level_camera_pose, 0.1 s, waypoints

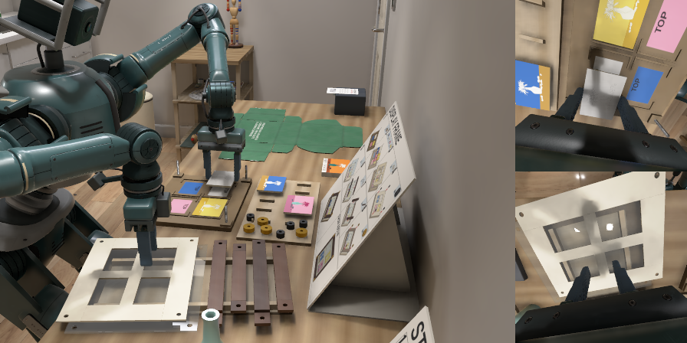R -197 516 819, 0 100 0, -2 0 100, 41. L -89 546 1230, 0 100 0, -99 0 17, 63. Base. Camera 588, 0 40 92, 100 0 0
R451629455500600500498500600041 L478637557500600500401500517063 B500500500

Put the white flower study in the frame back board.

R451629455500600500499500600041 L477637554499600500401499517051
